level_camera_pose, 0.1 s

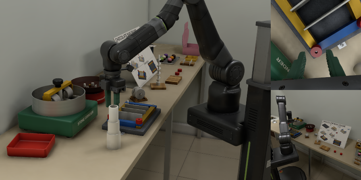R -85 544 1393, 0 100 0, 68 0 -73, 38. Base. Camera 639, 0 32 95, 100 -1 0
R479636598500600500568500427038 B500500500

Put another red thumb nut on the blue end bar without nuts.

R486630607500600500572500431041
